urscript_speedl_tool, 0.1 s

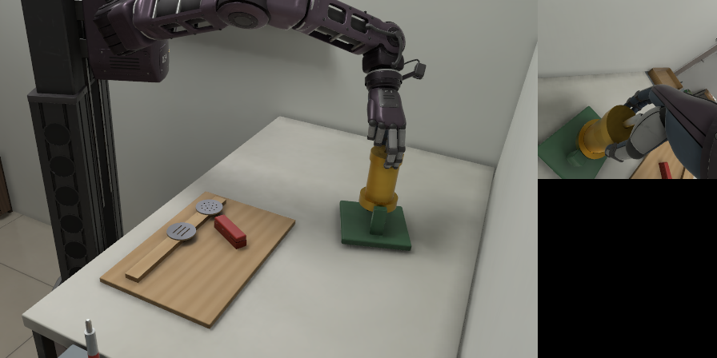R 239 403 826, 0 100 0, 6 0 -100, 56, tips 15 4 104, 21 73 106, 6 73 105, -8 35 47, -18 34 43. Base. Camera 569, 3 49 87, 100 -6 0

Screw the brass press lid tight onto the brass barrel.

speedl(in_tool([0.001, 0.006, -0.002, 0.00, 0.00, -1.05]), a=5)
rq_move(46)
set_thumb([-0.002, -0.028, 0.000])
set_index([0.001, 0.027, 0.000])
set_middle([0.000, 0.021, 0.000])
set_ring([-0.002, -0.005, 0.011])
set_little([0.000, 0.000, 0.000])
set_base([0.000, 0.000, 0.00])
